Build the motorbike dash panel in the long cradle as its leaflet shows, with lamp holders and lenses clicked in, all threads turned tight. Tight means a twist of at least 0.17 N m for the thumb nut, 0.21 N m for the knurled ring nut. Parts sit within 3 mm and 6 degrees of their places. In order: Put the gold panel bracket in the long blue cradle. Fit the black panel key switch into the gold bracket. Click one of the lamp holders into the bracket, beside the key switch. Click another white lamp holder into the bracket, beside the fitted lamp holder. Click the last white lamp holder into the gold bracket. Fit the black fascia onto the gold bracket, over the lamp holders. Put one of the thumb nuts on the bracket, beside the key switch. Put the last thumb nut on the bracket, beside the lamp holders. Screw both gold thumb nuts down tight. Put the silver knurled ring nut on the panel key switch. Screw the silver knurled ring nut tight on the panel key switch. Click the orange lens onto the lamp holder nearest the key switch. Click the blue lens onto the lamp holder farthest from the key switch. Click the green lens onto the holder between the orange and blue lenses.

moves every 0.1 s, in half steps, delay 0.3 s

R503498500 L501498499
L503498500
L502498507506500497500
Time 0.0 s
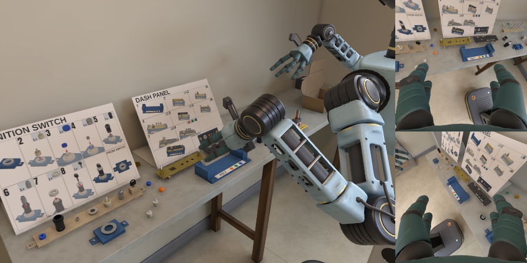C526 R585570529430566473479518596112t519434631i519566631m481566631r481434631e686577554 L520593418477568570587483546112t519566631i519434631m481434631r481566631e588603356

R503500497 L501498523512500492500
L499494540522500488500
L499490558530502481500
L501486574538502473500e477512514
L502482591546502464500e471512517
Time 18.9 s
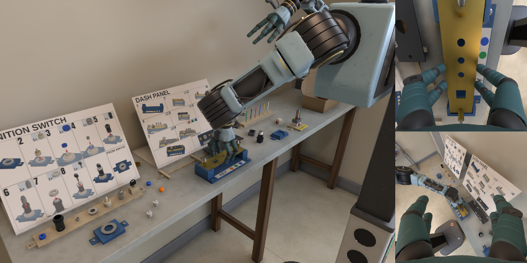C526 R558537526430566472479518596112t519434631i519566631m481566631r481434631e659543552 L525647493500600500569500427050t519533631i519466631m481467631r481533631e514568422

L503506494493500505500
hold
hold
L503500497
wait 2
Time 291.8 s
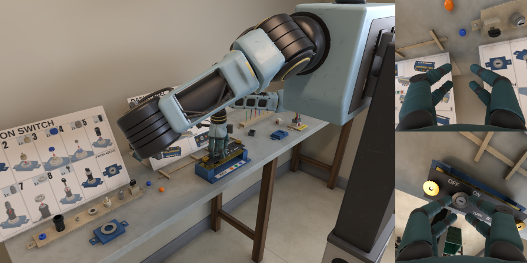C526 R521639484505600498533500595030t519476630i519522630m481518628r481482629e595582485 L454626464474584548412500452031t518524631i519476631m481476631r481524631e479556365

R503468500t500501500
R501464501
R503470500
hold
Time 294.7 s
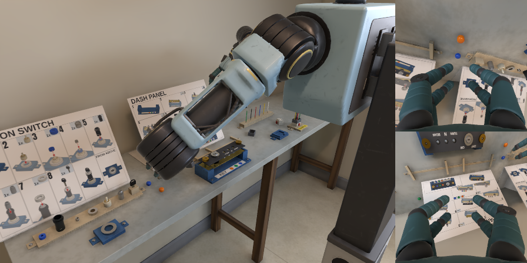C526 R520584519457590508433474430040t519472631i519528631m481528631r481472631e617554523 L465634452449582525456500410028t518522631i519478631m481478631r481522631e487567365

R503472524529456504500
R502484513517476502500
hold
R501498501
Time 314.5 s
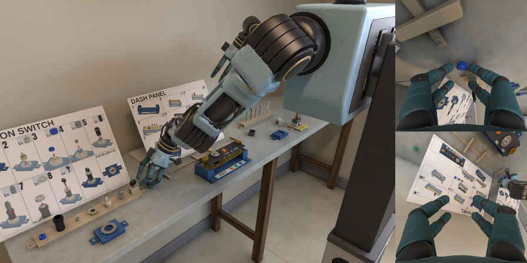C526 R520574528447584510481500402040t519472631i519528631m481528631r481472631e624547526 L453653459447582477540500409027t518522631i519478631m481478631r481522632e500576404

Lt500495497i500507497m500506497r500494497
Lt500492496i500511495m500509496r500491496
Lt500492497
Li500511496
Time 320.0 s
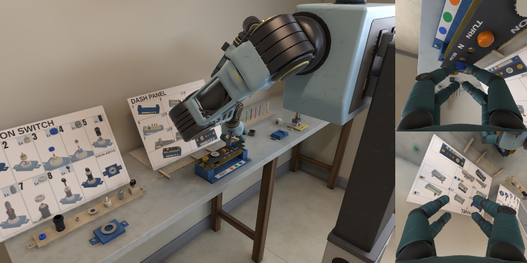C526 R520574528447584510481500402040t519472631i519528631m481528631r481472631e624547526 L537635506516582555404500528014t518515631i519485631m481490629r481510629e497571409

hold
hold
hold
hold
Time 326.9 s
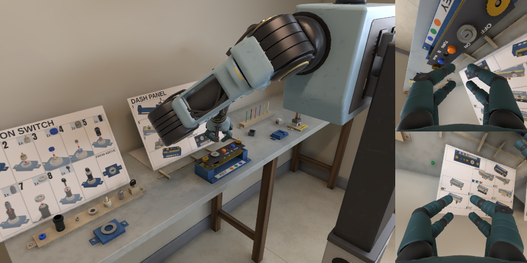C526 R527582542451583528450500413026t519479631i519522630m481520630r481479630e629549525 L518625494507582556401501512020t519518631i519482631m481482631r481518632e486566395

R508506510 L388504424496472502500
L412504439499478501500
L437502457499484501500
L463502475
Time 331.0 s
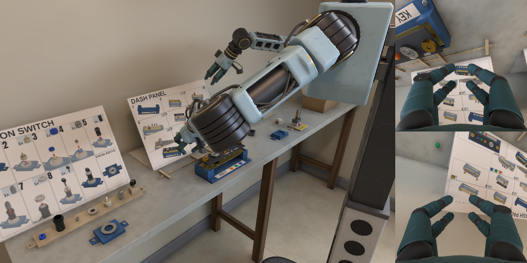C526 R516587562448582525457500410027t519478631i519522631m481522631r481478631e619550564 L491627475478584550409500459020t519518631i519482631m481482631r481518632e512558375

R530522605 L419410449500466500500
R554572586 L414410446500464500500
R571612567 L419416449499468501500
R577626556 L427424453499472501500
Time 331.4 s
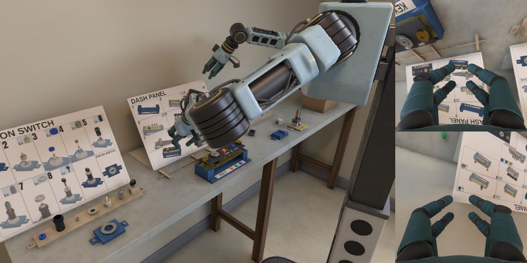C526 R513582574448582524457499410027t519478631i519522631m481522631r481478631e618547565 L484617471474584548412500452020t519518631i519482631m481482631r481518632e511553371

R578632548 L441440463499476501500
R573634542 L458458475500482500500
R552638526 L477476484
R526634507501502499500 L488488492
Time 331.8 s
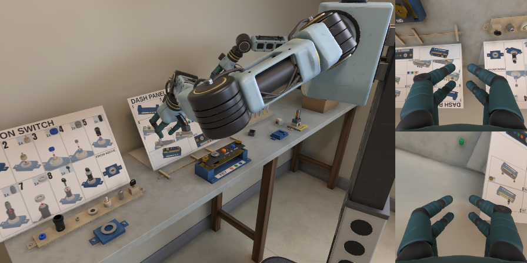C526 R523597588448582524457499410028t519478631i519522631m481522631r481478631e628548565 L470602463465584542423500436020t519518631i519482631m481482631r481518632e510546366

R493600483
R470560468 L500498497
R454528458
R451518459
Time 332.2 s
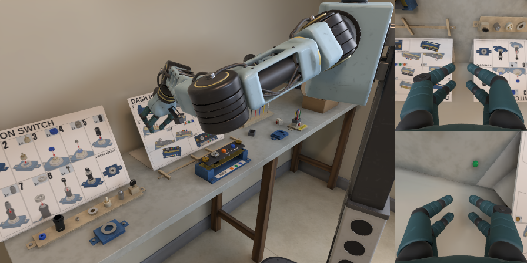C526 R533621593448582524457499410028t519478631i519522631m481522631r481478631e633553563 L464597459462584539428500430020t519518631i519482631m481482631r481518632e510543365

R457524464
R469530472
R481524483
R492514490
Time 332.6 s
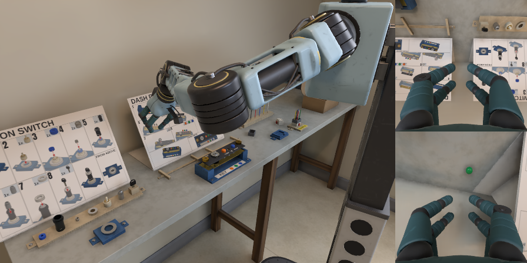C526 R526630588449582525456500410028t519478631i519522631m481522631r481478631e626559559 L464596459462584539428500430020t519518631i519482631m481482631r481518632e510543365

hold
hold
R501498499
hold
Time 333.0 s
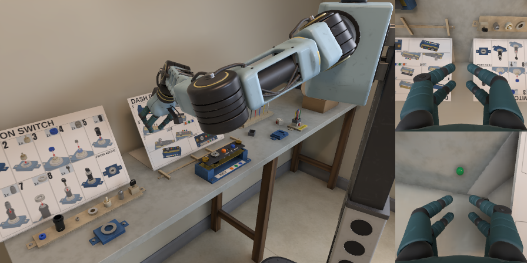C526 R522634584449582525456500410028t519478631i519522631m481522631r481478631e621563557 L464597459462584539428500430020t519518631i519482631m481482631r481518632e510543365

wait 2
R501522501
R503546503
R503564506
R502564504
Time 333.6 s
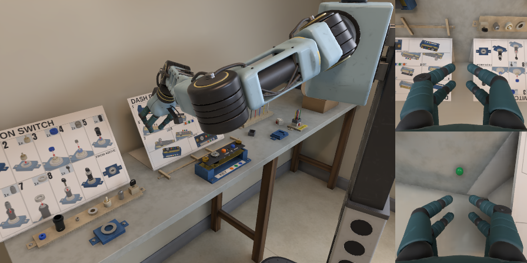C526 R522634584449582525456500410028t519478631i519522631m481522631r481478631e621563557 L464597459462584539428500430020t519518631i519482631m481482631r481518632e510543365

R503560503
R503554500
R501542499
R501532499
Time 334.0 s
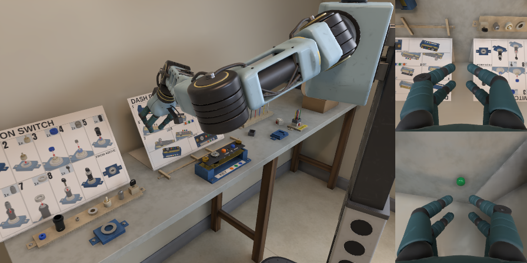C526 R522645585449582525456500410028t519478631i519522631m481522631r481478631e618566554 L464597459462584539428500430020t519518631i519482631m481482631r481518632e510543365

R503518500
hold
R503502500
hold
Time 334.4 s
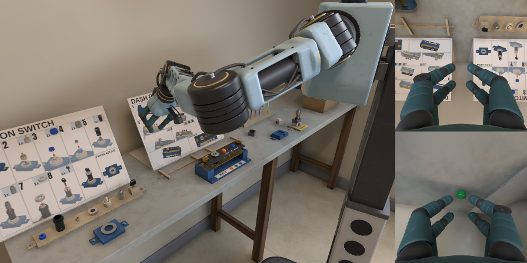C526 R522652585449582525456500410028t519478631i519522631m481522631r481478631e614569551 L464597459462584539428500430020t519518631i519482631m481482631r481518632e510543365

hold
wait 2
Rt500511500i500490500m500489500r500511500
Rt500502500i500496499m500496499r500504499
Rt500505498i500490497m500490497r500509497
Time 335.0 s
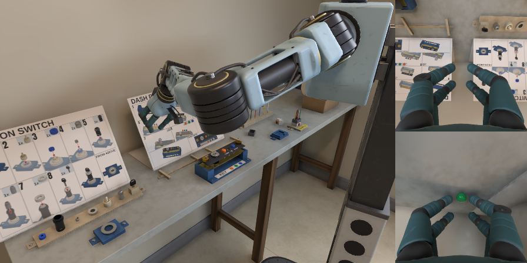C526 R522653585449582525456500410027t519478631i519521631m481522631r481478631e613569550 L464597459462584539428500430020t519518631i519482631m481482631r481518632e510543365

Rt500506498i500489497m500489496r500510497
Rt500505499i500493498m500493498r500506498
Rt500503500i500497500m500498500r500502500
Ri500496499
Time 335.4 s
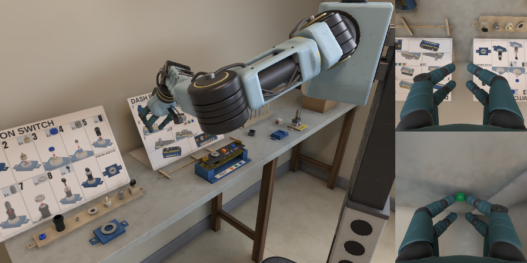C526 R522653585449582525456500410015t519483630i519515630m481514630r481485629e613569550 L464597459462584539428500430020t519518631i519482631m481482631r481518632e510543365

hold
Ri500495498
Rt500503499i500494498m500499500r500501500
hold
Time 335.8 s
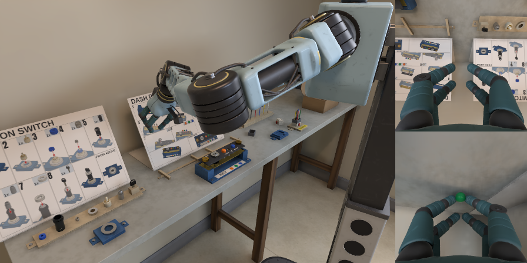C526 R522653585449582525456500410014t519484630i519514630m481509629r481490629e613569550 L464597459462584539428500430020t519518631i519482631m481482631r481518632e510543365

Rt500504499
R507486495499498501500m500499500
R514462488499494501500i500494498r500501500
R523450483500484500500m500499500
R527454479500474500500t500505499i500493498r500501500
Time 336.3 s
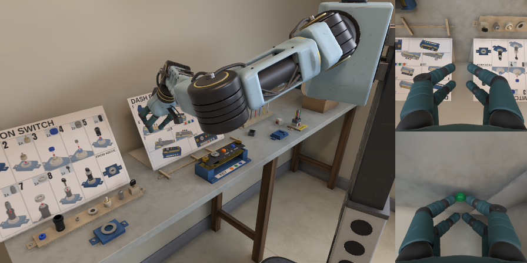C526 R522653585449582525456500410014t519484630i519514630m481509629r481490629e613569550 L464597459462584539428500430020t519518631i519482631m481482631r481518632e510543365

R530466479500466500500i500492497m500498499r500502499
R529474477500462500500t500506498i500491497m500497499r500503499
R528474474500462500500i500490497m500496499r500503499
R527470467500462500500t500506498m500497499
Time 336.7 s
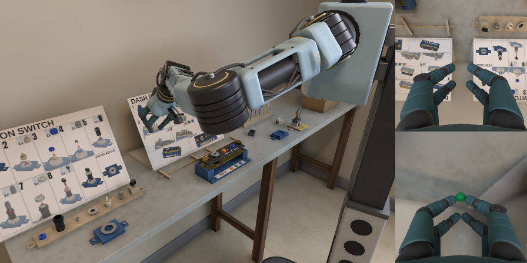C526 R524646583447582521463500407014t519484631i519514630m481508629r481491629e620566554 L464597459462584539428500430020t519518631i519482631m481482631r481518632e510543365

R526466462499462501500
R528464458499462501500
R528454445499462501500e532460521
R528436418500464500500
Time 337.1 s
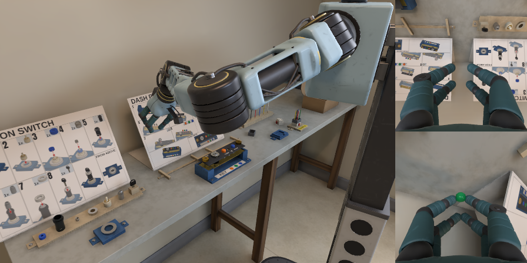C526 R529642579444582510484500401013t519485631i519514631m481506628r481492628e626561559 L464597459462584539428500430020t519518631i519482631m481482631r481518632e510543365

R527418392500464500500
R525410377500466500500
R523408370499466499500
R520408370499468499500
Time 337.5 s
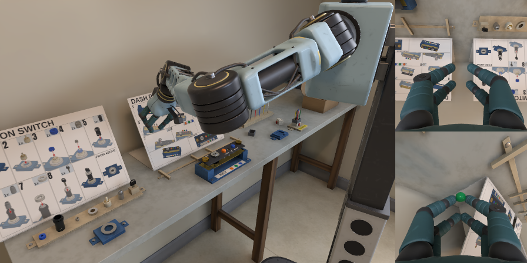C526 R533635570442582497505500400013t519485631i519514631m481506628r481492628e633554562 L464597459462584539428500430020t519518631i519482631m481482631r481518632e510543365

R517416365499468499500
R513434361500466500500
R505466354499468501500
R497504351497470500500
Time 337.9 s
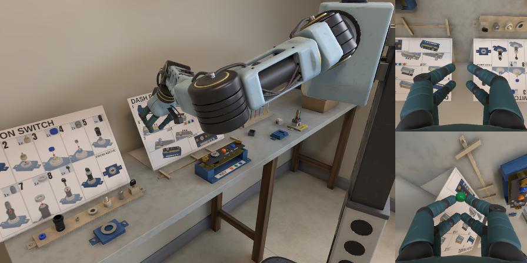C526 R537619548444582487524501403013t519485631i519514631m481506628r481492628e639547564 L464596459462584539428500430020t519518631i519482631m481482631r481518632e510543365

R487538353497474500500
R479564362499476499500
R469576376500480500500
R456578393500482500500
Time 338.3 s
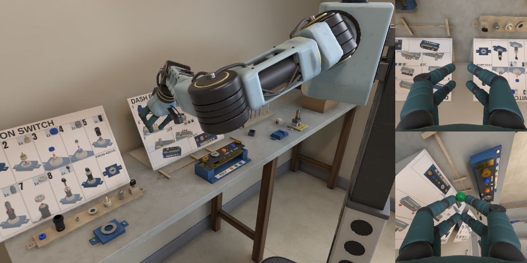C526 R538612524448582477542501409013t519485631i519514631m481506628r481492628e637549564 L464596459462584539428500430020t519518631i519482631m481482631r481518632e510543365

R456572420
R468564452500492500500
R483548480
R494528495
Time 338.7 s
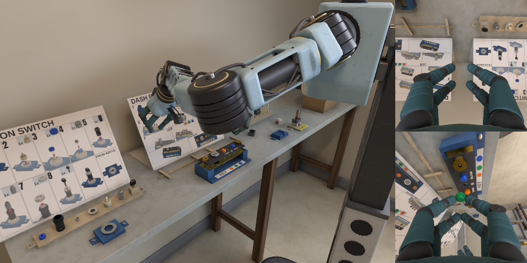C526 R533624502452582470553500415013t519485631i519514631m481506628r481492628e625563557 L464597459462584539428500430020t519518631i519482631m481482631r481518632e510543365

R499512501
hold
hold
hold
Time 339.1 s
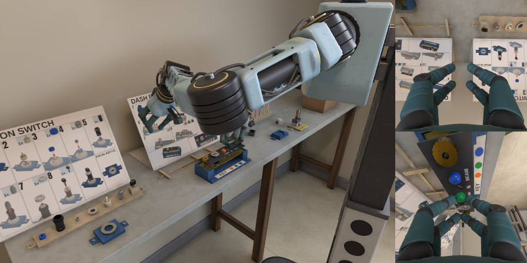C526 R529633496453582468556500417013t519485631i519514631m481506628r481492628e618569552 L464597459462584539428500430020t519518631i519482631m481482631r481518632e510543365

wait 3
R503500503
hold
hold
R503498500
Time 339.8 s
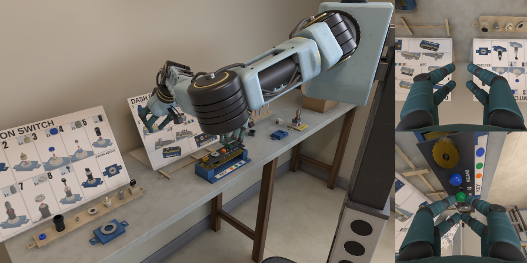C526 R528634496453582468556500417013t519485631i519514631m481506628r481492628e618569551 L464597459462584539428500430020t519518631i519482631m481482631r481518632e510543365

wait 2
R501504501
R500508503
R501510501
R501508501501500501500
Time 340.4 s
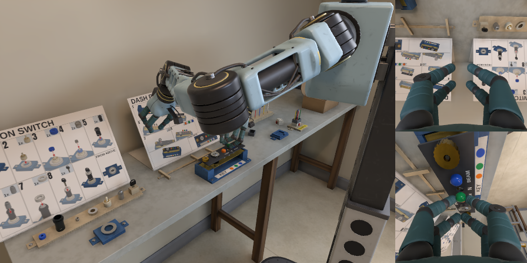C526 R529634496453582468556500417013t519485631i519514631m481506628r481492628e618569552 L464597459462584539428500430020t519518631i519482631m481482631r481518632e510543365

R503506500
R503504500
R503504500
hold
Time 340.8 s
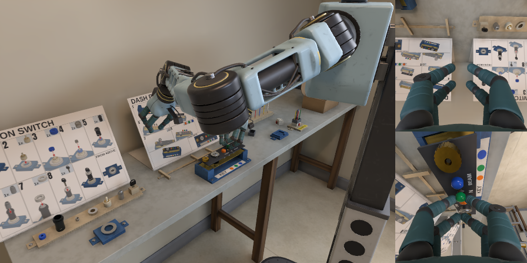C526 R528635497453582468556500417013t519485631i519514631m481506628r481492628e618569551 L464597459462584539428500430020t519518631i519482631m481482631r481518632e510543365

R503502500
hold
hold
hold
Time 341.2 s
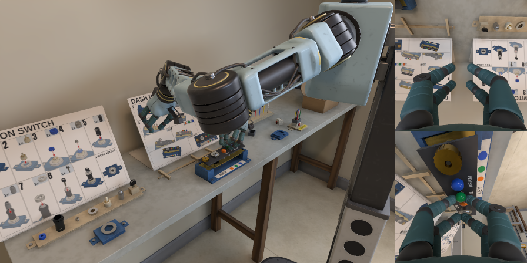C526 R528636497452582469556501417013t519485631i519514631m481506628r481492628e618570551 L464597459462584539428500430020t519518631i519482631m481482631r481518632e510543365

hold
hold
Ri500489496
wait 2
Rt500503499i500495498m500499499r500501499
Rt500501500i500501500m500501500r500501500
R503498500t500498500i500502500m500502500r500498500
Rt500496500i500503500m500504500r500496500
Rm500503500
R501496501t500504500i500495500m500501503r500499503
R501484501t500504500i500495500m500501503r500499503
R503472500t500504500m500499502
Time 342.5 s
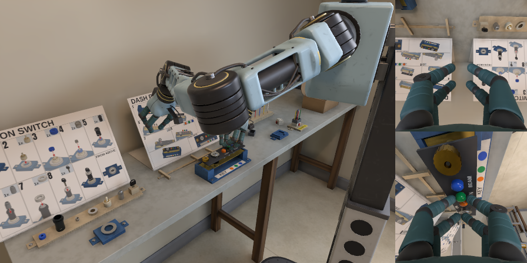C526 R528636497452582469556501417016t519483631i519516631m481508629r481492628e618570551 L464597459462584539428500430020t519518631i519482631m481482631r481518632e510543365

R501474499t500499500i500501500m500496501r500503501
R501484499m500495500r500505500
Rm500495500r500505500
Rt500501500i500498500m500499500
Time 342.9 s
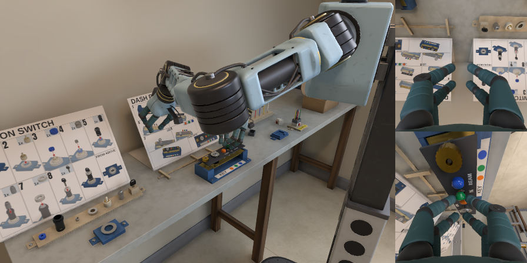C526 R528634497452582469556501417015t519484631i519515632m481510631r481489631e619569552 L464597459462584539428500430020t519518631i519482631m481482631r481518632e510543365

R503498500t500504499i500493498m500495498r500505498
R503498500499500501500t500505500i500494500m500498500r500504500
R504500501489500506500t500502500i500497499m500496499r500503499
R504500504479500511500t500504498i500492497m500492496r500508496
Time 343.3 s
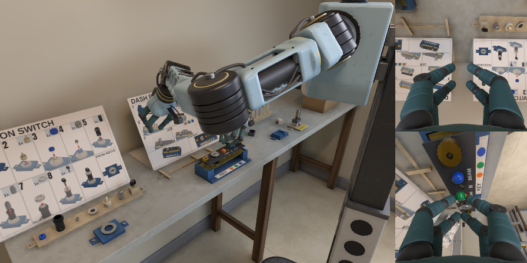C526 R528632497452582469556501417017t519483631i519516631m481506632r481492631e619568552 L464597459462584539428500430020t519518631i519482631m481482631r481518632e510543365

R507500507474500514500t500506497i500489495m500488494r500511494
R506500508471500517500
R507502507471500517500t500507498i500489496r500511495
R506502508471500517500m500489495
